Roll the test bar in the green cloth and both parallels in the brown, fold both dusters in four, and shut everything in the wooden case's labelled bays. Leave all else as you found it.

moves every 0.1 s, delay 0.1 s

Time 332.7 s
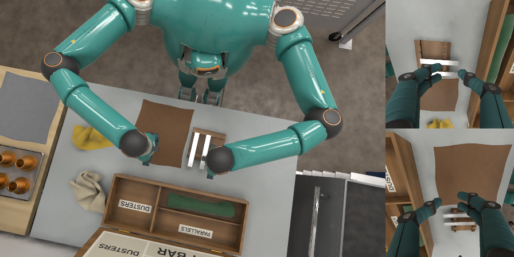C581 R457697262501600500519500598029t500476645i512522647m488522646e401640316 L512696252501600500480500402031t500525646i512477647m488477647e580642278

B483465500
B484466500
B485468500
B486472500
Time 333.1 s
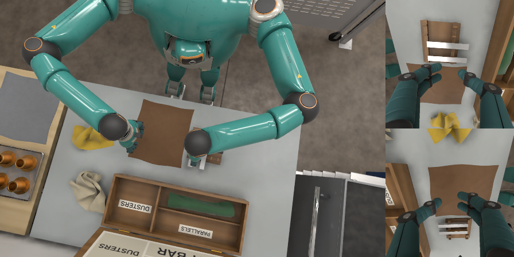C581 R443697273501600500519500598029t500476645i512522647m488522646e387640326 L498696262501600500480500402031t500525646i512477647m488477647e566642289

B487476500
B490480500
B492484500
B494488500
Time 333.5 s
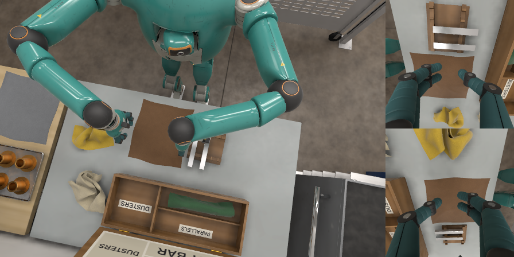C581 R431697282501600500519500598029t500476645i512522647m488522646e377640334 L487696271501600500480500402031t500525646i512477647m488477647e557642296

B497493500
hold
hold
L502501498500497500500t500501500i500498500m500499500
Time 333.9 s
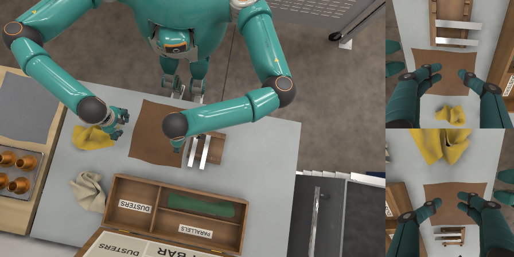C581 R428697284501600500519500598029t500476645i512522647m488522646e374640336 L484696274501600500480500402031t500525646i512477647m488477647e553642298

L503502499500493500500
L504503499500489500500
L505504498500486500500
L506504497500484500500
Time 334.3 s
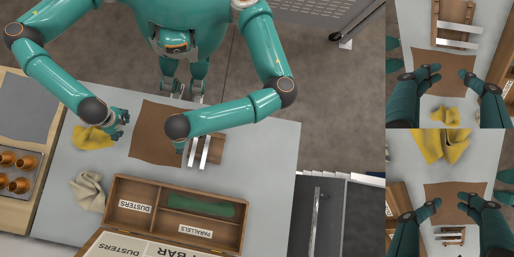C581 R429697284501600500519500598029t500476645i512522647m488522646e374640336 L485697273501600500489500401033t500526646i512475647m488476647e555642298

L506505497500484500500
L505505497500485501500
L505506497500485501500
L505506497500484500500
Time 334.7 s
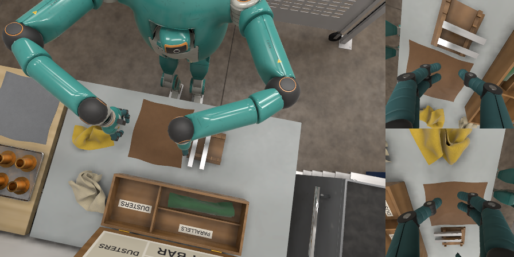C581 R429697283501600500519500598029t500476645i512522647m488522646e374640336 L487699272500600500512500401033t500526646i512475647m488476647e556643299

L505507498500484500500
L505507498500484500500
L505507497500485500500
L505507497500484500500
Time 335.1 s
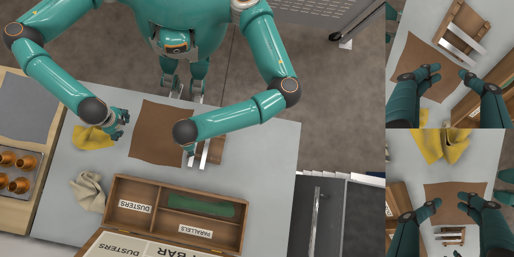C581 R429697283501600500519500598029t500476645i512522647m488522646e374640336 L490702271500600500535500406033t500526646i512475647m488476647e558644299

L505507497500484500500
L505507498500485500500
L505507498500485500500
L505508498500484500500
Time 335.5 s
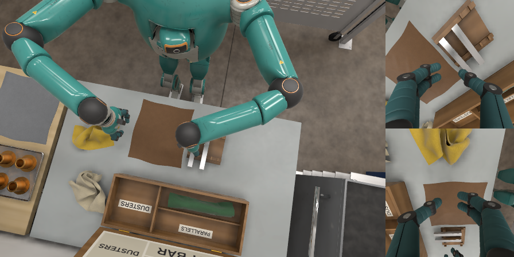C581 R429697283501600500519500598029t500476645i512522647m488522646e374640336 L492705269500600500556500417033t500526646i512475647m488476647e560645299

L504508497500484500500
L505508497499485500500
L505507497499485500500
L505508497500484500500
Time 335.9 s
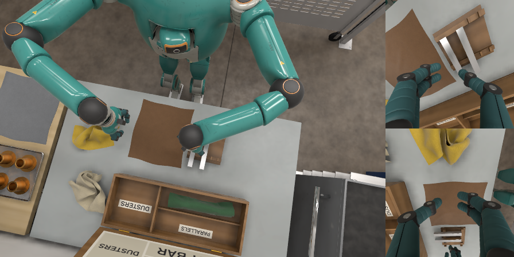C581 R429697283501600500519500598029t500476645i512522647m488522646e374640336 L494708268500600500574500433033t500526646i512475647m488476647e561646299

L505508496500484500500
L505509497500485500500
L504510497500485501500
L503512498500484501500
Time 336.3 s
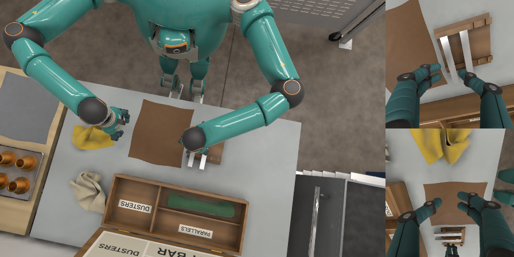C581 R429697283501600500519500598029t500476645i512522647m488522646e374640336 L496711267500600500586500449033t500526646i512475647m488476647e562648300

L503514498500485500500e500503500
L501517499500488500500
L500518500500491500500
L500517501500494500500
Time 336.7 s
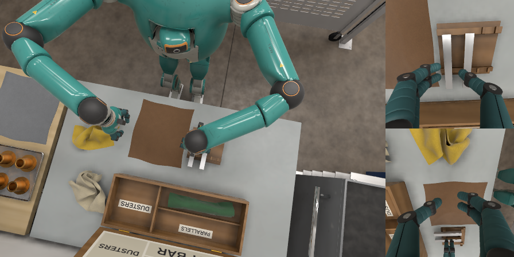C581 R429697283501600500519500598029t500476645i512522647m488522646e374640336 L497718266500600500596500471033t500526646i512475647m488476647e563650300

L500513501500496500500
L500507500
L500503500
hold
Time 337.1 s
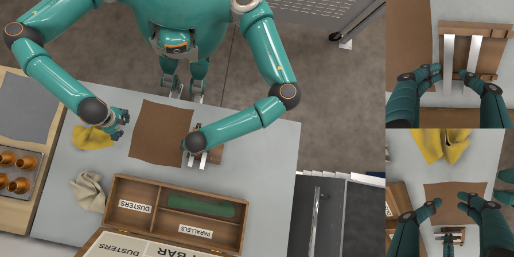C581 R429697283501600500519500598029t500476645i512522647m488522646e374640336 L497723266500600500598500478033t500526646i512475647m488476647e562653299

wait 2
L499501500
L499502500
L499504501
L498505501
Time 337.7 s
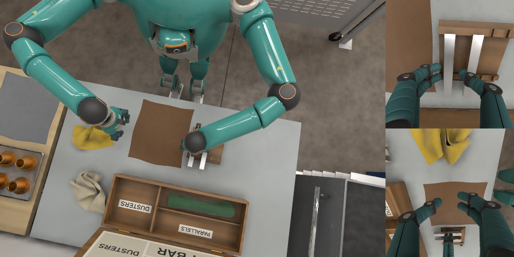C581 R429697283501600500519500598029t500476645i512522647m488522646e374640336 L497724266500600500598500478033t500526646i512475647m488476647e562653299

L498505501
L499506500
L500506500
L500506500
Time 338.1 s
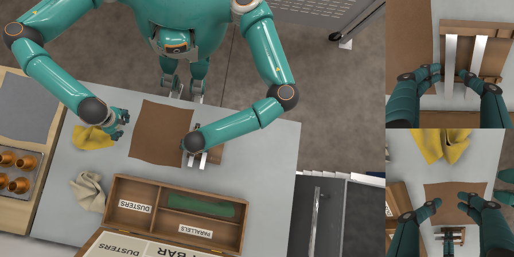C581 R429697283501600500519500598029t500476645i512522647m488522646e374640336 L496726266500600500598500478033t500526646i512475647m488476647e562654299

L500505500
L500505500
L500504500
L500503500
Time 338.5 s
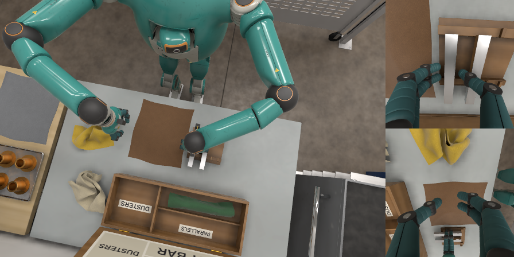C581 R429697283501600500519500598029t500476645i512522647m488522646e374640336 L496729266500600500598500478033t500526646i512475647m488476647e561656299

hold
hold
hold
Lt500493500i500505500m500506500
hold
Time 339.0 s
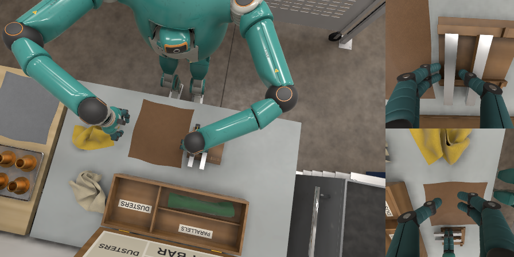C581 R429697283501600500519500598029t500476645i512522647m488522646e374640336 L496729266500600500598500478033t500525646i512475647m488476647e561656299

Lt500493500i500505500m500506500
Lt500493500i500505500m500506500
Lt500494500i500505500m500506500
Lt500499499i500505500m500503500
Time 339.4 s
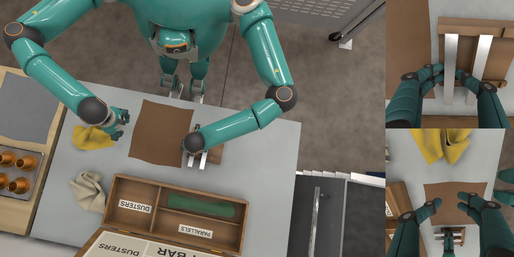C581 R429697283501600500519500598029t500476645i512522647m488522646e374640336 L496729266500600500598500478018t500517646i512482647m488483647e561656299

Lt500497499i500501500
Lt500490496i500505498m500507497
Lt500483493i500509496m500512495
Lt500479491i500513495m500515494
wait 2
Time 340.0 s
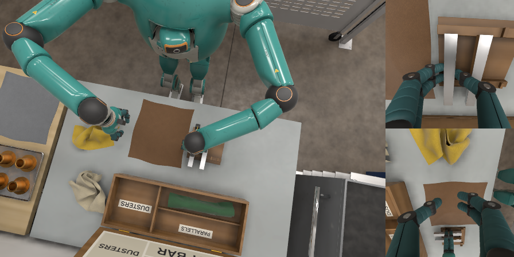C581 R429697283501600500519500598029t500476645i512522647m488522646e374640336 L496729266500600500598500478015t500515646i512483646m488484647e561656299

Lt500482492
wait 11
L499497500
L499495500
L499491500
L499489500499499499500
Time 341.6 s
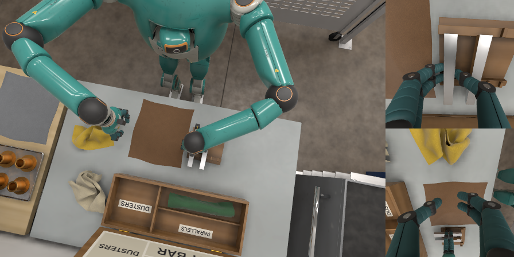C581 R429697283501600500519500598029t500476645i512522647m488522646e374640336 L496728266500600500598500478015t500515646i512483646m488484647e561656299

L499489500
L500491500
L500493500
L500495500
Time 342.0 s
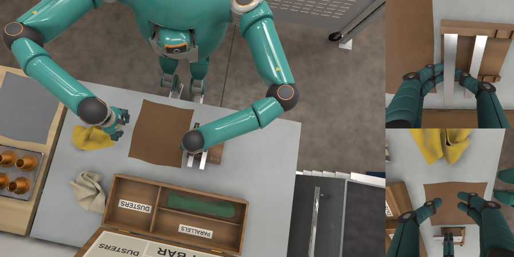C581 R429697283501600500519500598029t500476645i512522647m488522646e374640336 L496724266501600499598499479015t500515646i512483646m488484647e561653299

hold
hold
hold
L497497501500504500500
L494495502500508500500
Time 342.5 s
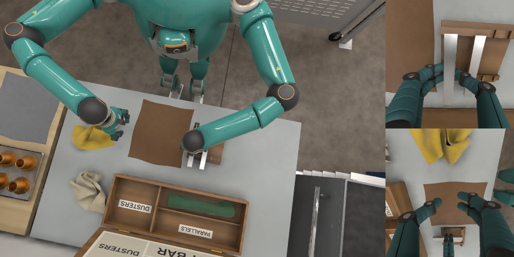C581 R429697283501600500519500598029t500476645i512522647m488522646e374640336 L496724266501600499598499479015t500515646i512483646m488484647e561653299

L491493503500511500500
L489493504501514500500
L488493504501516500500
L488494504500516500500
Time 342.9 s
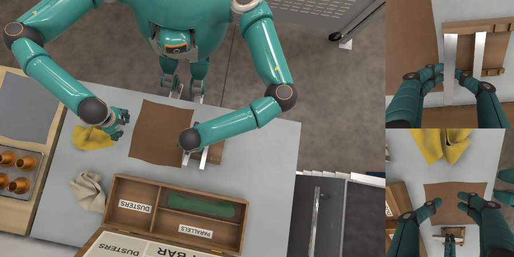C581 R429697283501600500519500598029t500476645i512522647m488522646e374640336 L492721268500600500593500464015t500515646i512483646m488484647e559652298

L488495504500516500500
L487496504500516501500
L488497504500516501500
L488499504500516500500
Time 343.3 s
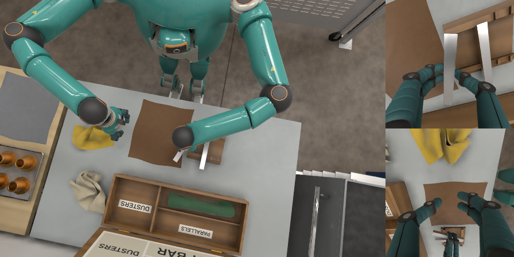C581 R429697283501600500519500598029t500476645i512522647m488522646e374640336 L487720269500600500582500442015t500515646i512483646m488484647e555652298

L488500504500516500500
L489500504500516500500
L489499504500516500500
L489499504500516500500
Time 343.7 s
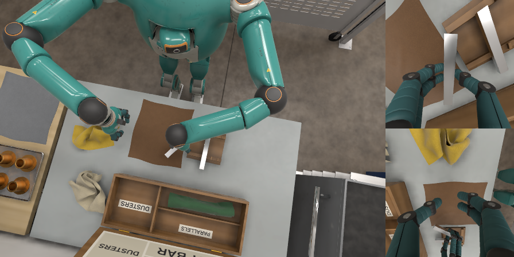C581 R429697283501600500519500598029t500476645i512522647m488522646e374640336 L482720271500600500566500424015t500515646i512483646m488484647e551653297

L489500504500516500500
L489501504500516500500
L489501503500516500500
L489501504500515500500
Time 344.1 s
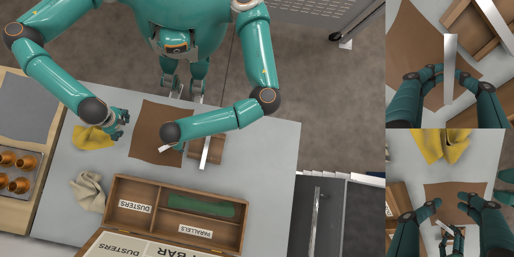C581 R429697283501600500519500598029t500476645i512522647m488522646e374640336 L477720273500600500545500411015t500515646i512483646m488484647e547653296

L489501504500515500500
L488501504500516500500
L488501505500516500500
L488501505499516500500
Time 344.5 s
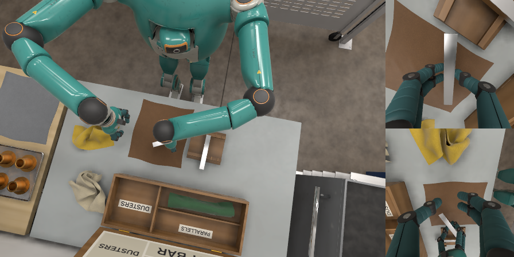C581 R429697283501600500519500598029t500476645i512522647m488522646e374640336 L472721274500600501523501403015t500515646i512483646m488484647e543654296

L487502505499516500500
L486503505500516500500
L484506506500516500500
L483509507500515500500
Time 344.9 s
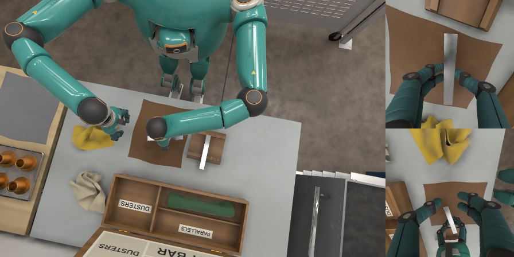C581 R429697283501600500519500598029t500476645i512522647m488522646e374640336 L467722277501600500500500400015t500515646i512483646m488484647e538655296

L486513506500513501500
L491515504500510501500
L496514502
L499512501500502500500
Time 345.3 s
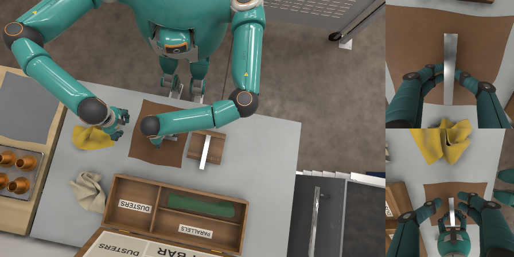C581 R429697283501600500519500598029t500476645i512522647m488522646e374640336 L461727279500600500482500402015t500515646i512483646m488484647e533658296

hold
L500501500
hold
hold
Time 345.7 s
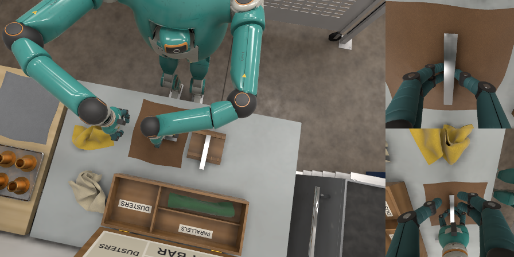C581 R429697283501600500519500598029t500476645i512522647m488522646e374640336 L461731279500600500478500402015t500515646i512483646m488484647e532660296

L500500500
L500501500i500514495m500516494
L500501500
L500501500
L500501500
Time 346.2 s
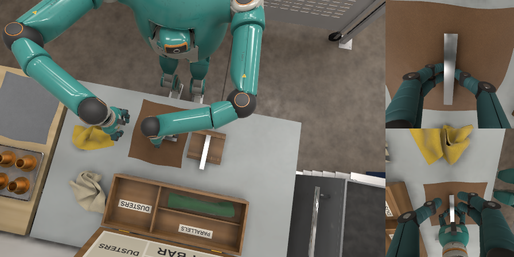C581 R429697283501600500519500598029t500476645i512522647m488522646e374640336 L461731279500600500478500402014t500515646i512484646m488484647e532661296

L500502500
L500502500500499500500
L500502501
L500501500t500481491i500513495m500515494
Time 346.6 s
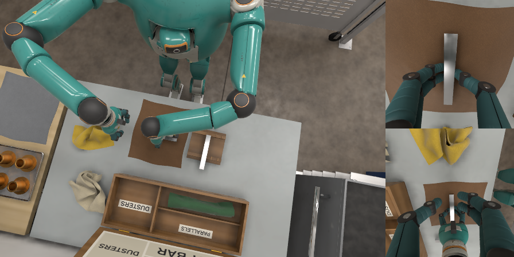C581 R429697283501600500519500598029t500476645i512522647m488522646e374640336 L461733279500600500479500402014t500515646i512484646m488484647e532661296

L500499500
hold
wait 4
L499500500t500482492i500512495m500514494
Lt500490495i500507497m500508496
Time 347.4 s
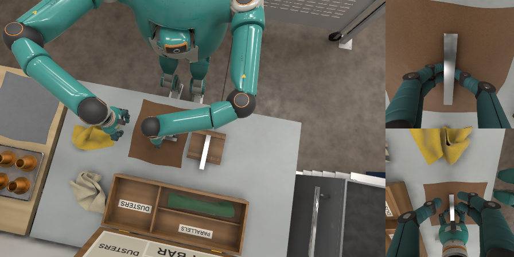C581 R429697283501600500519500598029t500476645i512522647m488522646e374640336 L461733279500600500479500402014t500515646i512483646m488484647e532661296

L500500501t500500499i500501500m500501499
Lt500505500i500498500m500498500
Lt500505500m500497500
Lt500504500i500498500
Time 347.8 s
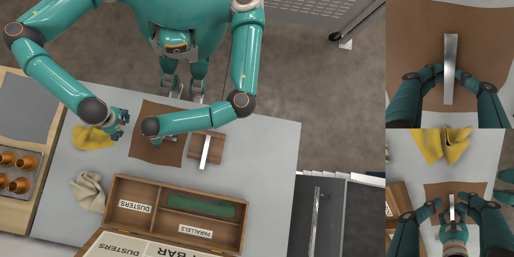C581 R429697283501600500519500598029t500476645i512522647m488522646e374640336 L460733279500600500479500402018t500518646i512482647m488483647e532661296

Lm500499500
Lt500500499
Lt500499500
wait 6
L500500499
hold
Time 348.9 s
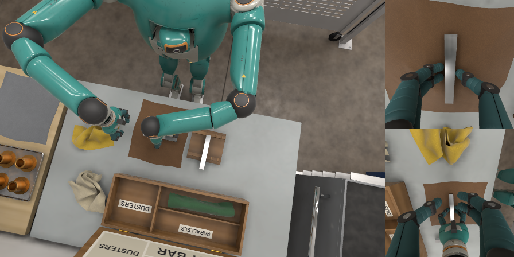C581 R429697283501600500519500598029t500476645i512522647m488522646e374640336 L460733279500600500479500402022t500520646i512481646m488481647e532661296

L500500500
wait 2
L501491500t500504500i500496500m500496500
L501482499
L504477498500495500500t500504500m500496500
